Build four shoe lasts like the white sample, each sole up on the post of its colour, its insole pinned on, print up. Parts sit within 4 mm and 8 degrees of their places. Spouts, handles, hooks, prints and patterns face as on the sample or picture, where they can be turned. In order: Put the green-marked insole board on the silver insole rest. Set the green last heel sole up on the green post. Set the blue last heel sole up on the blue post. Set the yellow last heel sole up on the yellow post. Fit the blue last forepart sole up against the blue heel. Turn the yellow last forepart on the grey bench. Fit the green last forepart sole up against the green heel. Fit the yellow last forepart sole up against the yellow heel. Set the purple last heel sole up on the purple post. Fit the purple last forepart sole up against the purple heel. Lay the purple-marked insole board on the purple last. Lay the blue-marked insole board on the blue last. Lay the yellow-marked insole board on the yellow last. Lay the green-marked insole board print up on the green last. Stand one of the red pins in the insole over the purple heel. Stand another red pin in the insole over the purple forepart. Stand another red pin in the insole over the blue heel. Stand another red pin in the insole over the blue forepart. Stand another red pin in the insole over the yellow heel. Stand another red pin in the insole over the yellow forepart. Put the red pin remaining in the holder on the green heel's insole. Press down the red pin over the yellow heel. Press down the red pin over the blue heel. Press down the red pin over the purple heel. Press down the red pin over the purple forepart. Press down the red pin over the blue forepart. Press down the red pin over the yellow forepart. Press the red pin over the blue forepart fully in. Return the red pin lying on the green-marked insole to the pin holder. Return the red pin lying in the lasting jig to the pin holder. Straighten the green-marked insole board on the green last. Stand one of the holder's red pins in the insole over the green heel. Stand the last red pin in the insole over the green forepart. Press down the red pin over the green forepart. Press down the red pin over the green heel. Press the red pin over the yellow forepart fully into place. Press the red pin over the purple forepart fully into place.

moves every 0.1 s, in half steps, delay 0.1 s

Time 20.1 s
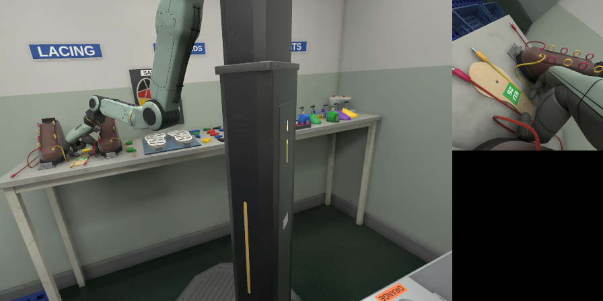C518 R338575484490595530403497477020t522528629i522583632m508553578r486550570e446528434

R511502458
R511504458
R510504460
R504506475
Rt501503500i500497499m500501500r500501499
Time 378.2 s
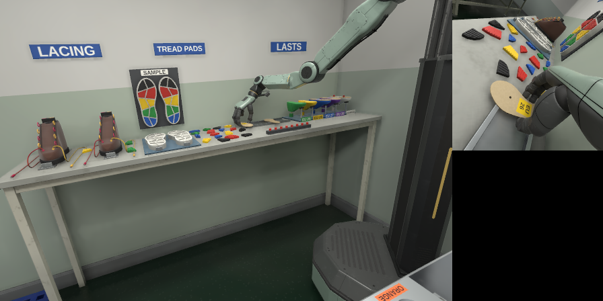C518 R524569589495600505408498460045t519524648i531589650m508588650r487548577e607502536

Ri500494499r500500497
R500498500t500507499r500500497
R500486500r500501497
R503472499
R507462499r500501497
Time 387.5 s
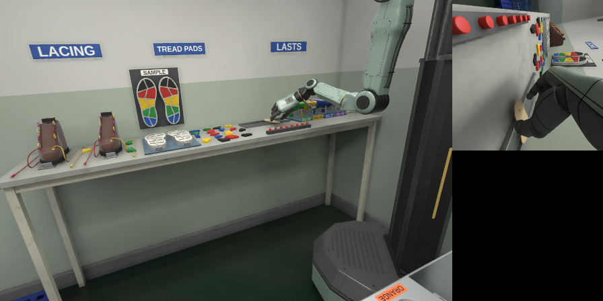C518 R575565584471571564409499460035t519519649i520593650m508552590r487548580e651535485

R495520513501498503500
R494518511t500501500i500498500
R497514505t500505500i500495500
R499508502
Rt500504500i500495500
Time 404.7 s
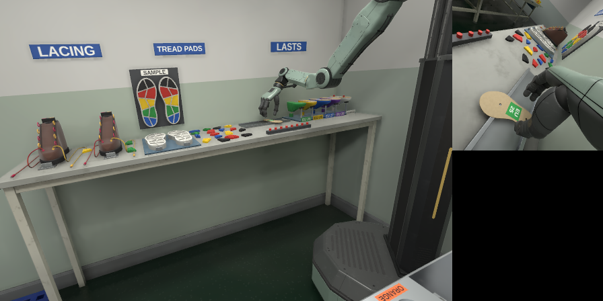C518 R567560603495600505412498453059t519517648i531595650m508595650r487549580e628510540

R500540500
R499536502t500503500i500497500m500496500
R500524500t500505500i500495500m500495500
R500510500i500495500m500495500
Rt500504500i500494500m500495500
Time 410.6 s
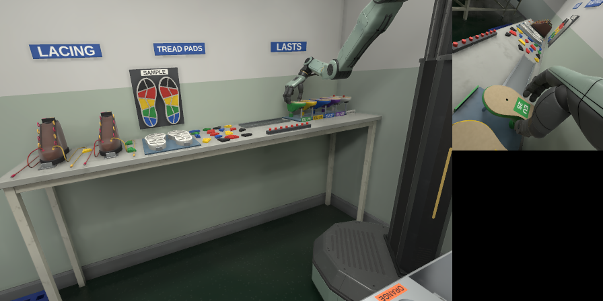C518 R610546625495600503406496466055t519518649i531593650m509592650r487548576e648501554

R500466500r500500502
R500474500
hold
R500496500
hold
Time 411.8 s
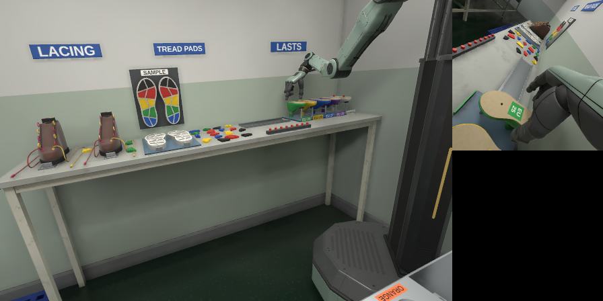C518 R610539626495600503406496466070t519497649i525618651m507556612r487548580e648500555

Rm501499487
Rm500499493
hold
R497498496502502501500t500503501i500497501
R497496489504506500500t500507501i500494501
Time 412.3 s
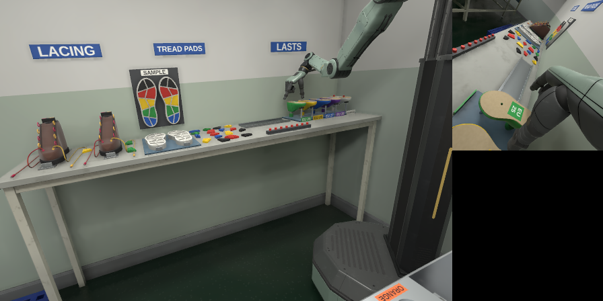C518 R610539625495600503406496467082t519487648i519625648m508553590r487548580e648500555

R494494477504514500500t500510501i500491501
R490490463505522498500t500511500i500490500
R486488454505526498500t500510500i500490500
R481494445505530498500t500510500i500490500
R479500437505532496500t500510500i500490500
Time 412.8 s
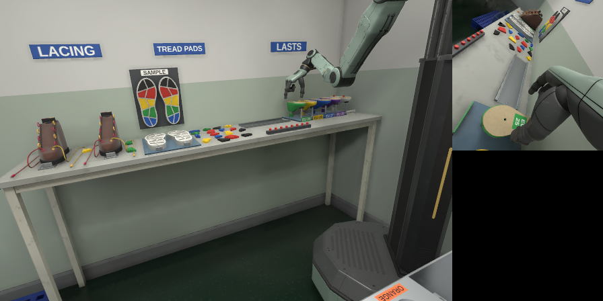C518 R608536617497600509401498484059t520503649i519609650m508552590r487548580e647510545

R478504434503534495500t500511500i500490500
R476510429505538496500t500511500i500489500
R475518423507542495500t500510500i500489500
R475522419509546496500t500509500i500489500
R472524415511548497500t500509500i500489500
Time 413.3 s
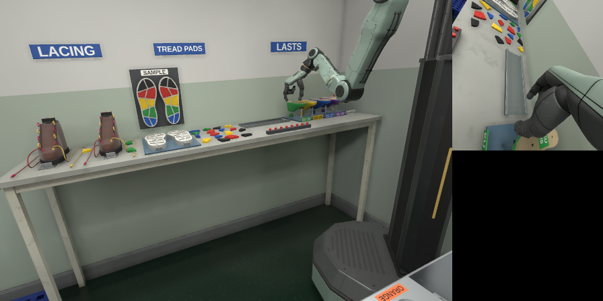C518 R601539598506599515402503521034t520519649i519592650m508552590r487548580e645526521

R471526413509548496500t500509500i501489500
R474524416509546496500t500510500i501489500
R474524421509544496500t500510500i500495500
R474522428509542496500t500504500i500495500
R478520434509538496500t500504500
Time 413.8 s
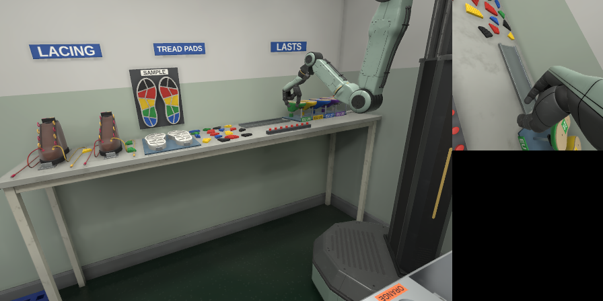C518 R594546575518597518422503562013t520533649i520579650m508552589r487548580e647535490

R479520437507536495500t500502499
R479520437506536497500t500501500
R479520437506536497500t500501500i500499500
R481520438506536497500t500505499i501495499m500500499r500500499
R479520437506538497500t500501500i500499500m500501500r500501500
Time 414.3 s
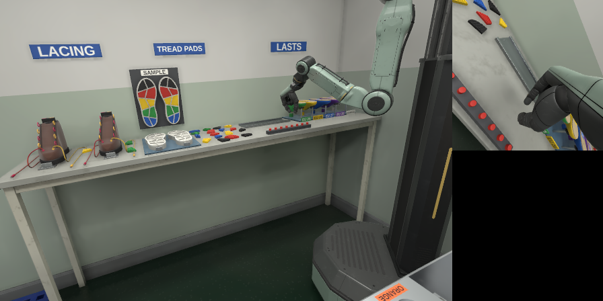C518 R589551557528594518448499585009t520535649i521575650m508552589r487548580e653536478

R479522437506538497500i500501500m500500501r500500501
R481522450506530497500m500500501r500500501
R488526467504520497500
R493530483501512498500
R498530495498504499500
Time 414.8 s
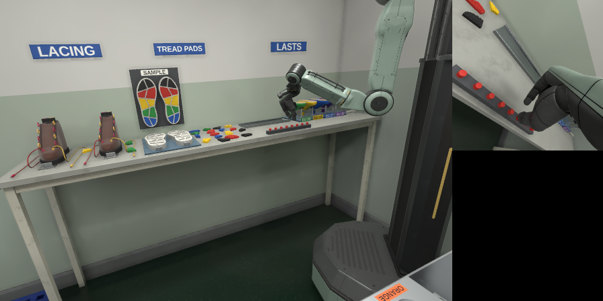C518 R585557544535593515473494596009t520536649i521575650m508553590r487548580e652536478

R500520500
hold
R500502500
hold
hold
R500506500
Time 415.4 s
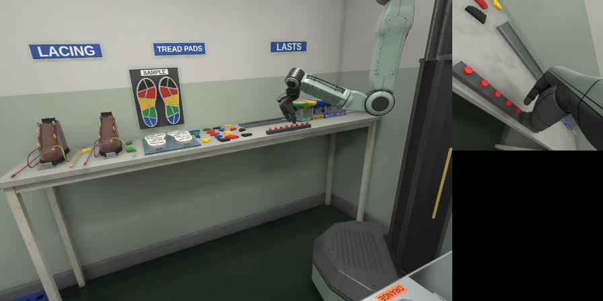C518 R585561544535593514474495596009t520536649i521575650m508553590r487548580e652536478

R500514500
R500520500
R500522500t500502500
R500516500t500505500i500497500
R500510500t500506500i500496500
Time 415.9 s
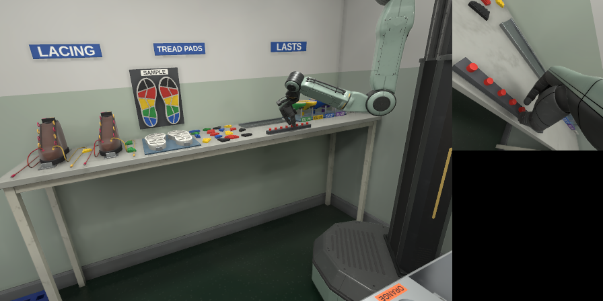C518 R585565544535593514474495596008t520536649i521575650m508553590r487548580e653536478

Rt500505500i500496500
Rt500505500i501496500
Rt500505500i501496500
Rt500501499i500499499
Rt500503498i500497498m500500497r500500497
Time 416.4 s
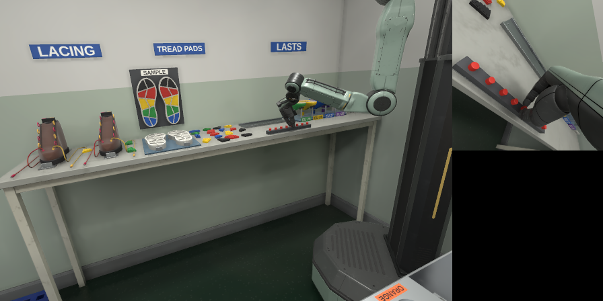C518 R585566544535593514474495596000t520543649i522571651m508552590r487548580e654536478

Ri500497499m500499496r500500496
Rt500505499i500496500
Rm500500496r500500497
Rr500501497
Rm500501497
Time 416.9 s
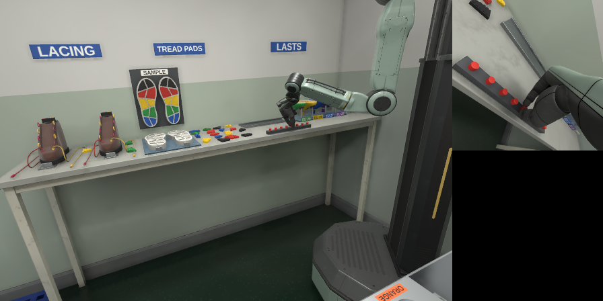C518 R585566544535593514474495596000t519543649i521570651m508552585r487549575e654536478

hold
hold
R500488500
R500472500
R500460500
R502454501
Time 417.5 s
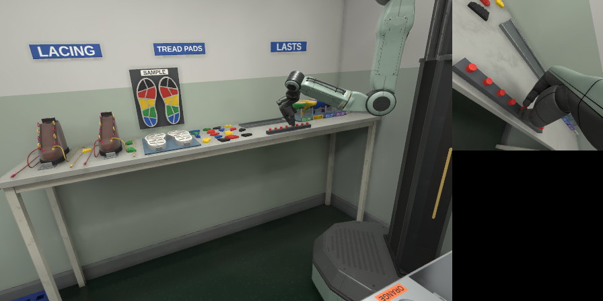C518 R585563544535593514473495596000t519543649i521570651m508553583r487549574e653536478

R512456515
R525460534500496500500
R545466557500494500500
R561468577500492500500
R566470584500492500500
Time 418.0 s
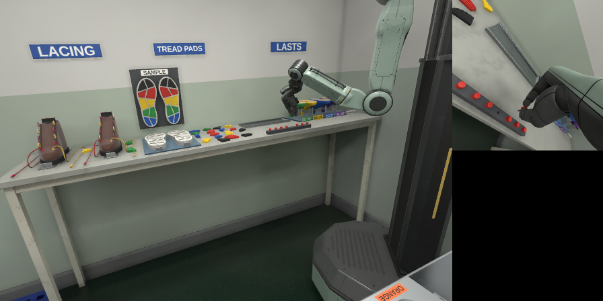C518 R589553549534593515471495596000t519543649i521570651m508553583r487549574e652536479

R563472583503492499500
R561474582503492499500
R561474582503492499500
R563474583503490499500
R566472584503490499500
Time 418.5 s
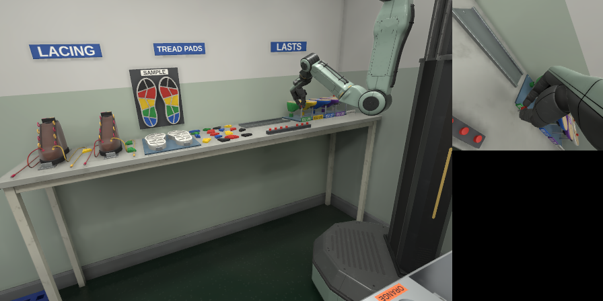C518 R608544573533593517464496593000t519543649i521570651m508553583r487549574e651536481

R569470588503492499500
R571470593500492500500
R572470596500490500500
R575470598503490499500
R578474597503490499500
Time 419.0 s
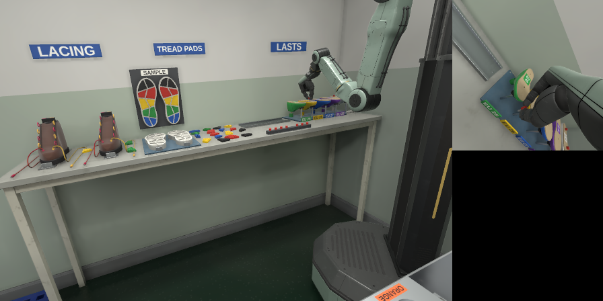C518 R627536598531593520455496589000t519543649i521570651m508553583r487549574e648534497

R578482597503490499500
R577490599503490499500
R576496601500490500500
R576498601500490500500t502504499i501496498r500500499
R577498599502490501500
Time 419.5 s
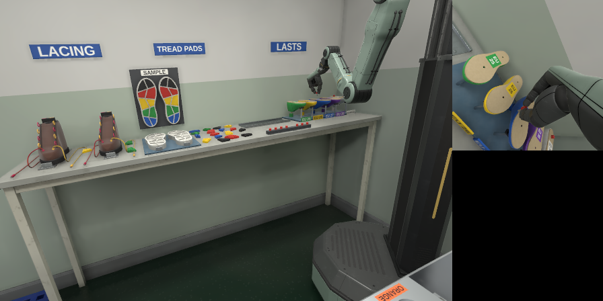C518 R649532626529593523446496584000t519543649i521570651m508553583r487549574e653527519

R575498598503490499500
R571498593503490499500
R566498586502490501500
R549506566502494501500
R531516544503496499500
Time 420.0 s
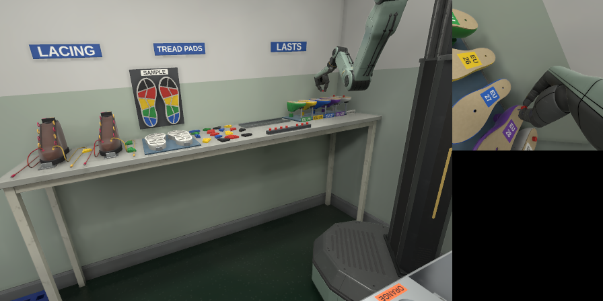C518 R669532652526593526438496579000t521543649i522570650m508553583r487549573e664514540

R512526520
R500528504
R496522498
R496508498
Rt499504499
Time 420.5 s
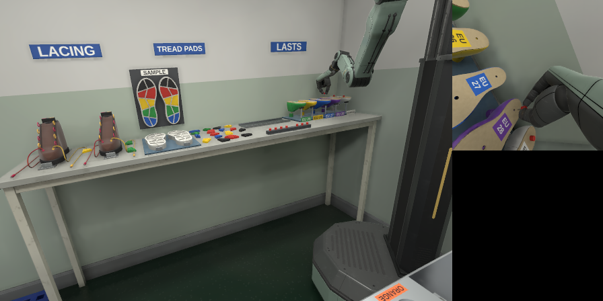C518 R674537658526593527437495578000t521543649i522570650m508553583r487549573e667512542

hold
hold
hold
R499502497504500500500
R500506496508500502500
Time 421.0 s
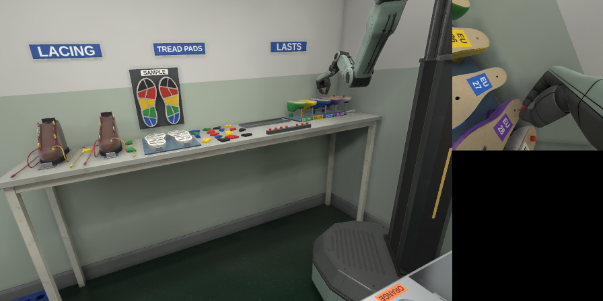C518 R674537658526593527437495578000t520543649i522570650m508553583r487549573e666512542

R500510496506500501500
R501510498
R500510500
R499510502
R499510502
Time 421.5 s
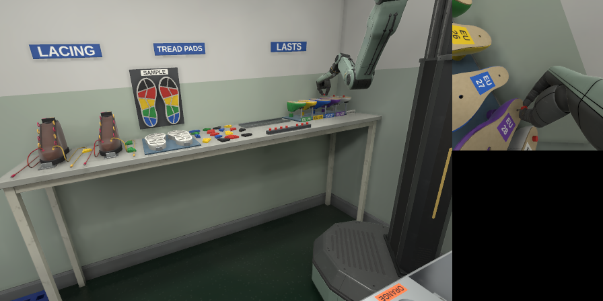C518 R674539658526591531437492577000t520543649i522570650m508553583r487549573e666514539

R500508500
R501506498
hold
Rt502504499
hold
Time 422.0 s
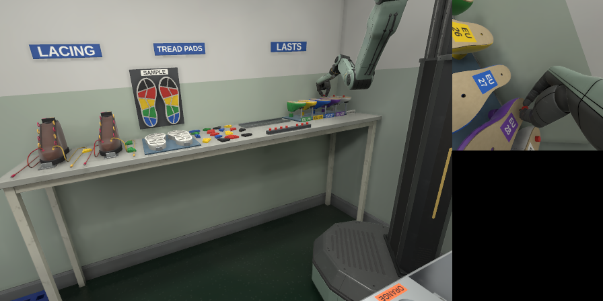C518 R674541658526591531437492577000t519543649i522570650m508553583r487549573e666514539

Rt502506498i500495499r500500501
Rt502511497i501490497m500500499r500501500
R500502500t503517494i503484494m500500497r500501498
R500504500t503518494i503483494m500500496r500501497
R500506500r500501497
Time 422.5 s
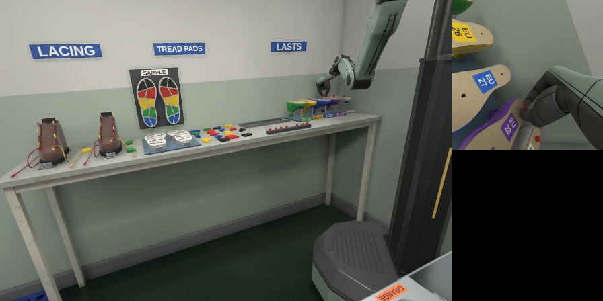C518 R674541658526591531437492577000t520544648i522569650m508553582r487550573e666515539

R501508498m500500497r500501497
R499510497m500501497
R500506500t500509497i501492497r500500498
Rt500507498i501493498
Rt499497502i499503502m500499513r500497512
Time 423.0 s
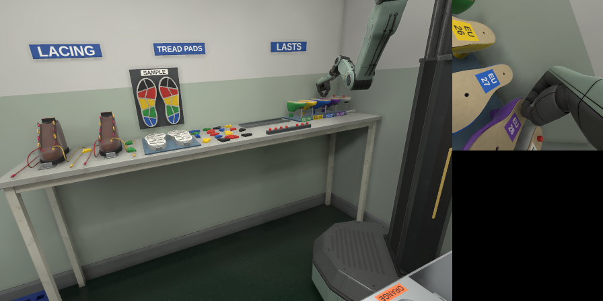C518 R674543658526591531437492577000t520550647i523564648m508554576r487551568e666515538

Ri500501502r500497512
Rt500495501i500498501
Rt500499500m500500503
R500500500t501505499i501495498m500500499r500500499
Rm500500497r500501497
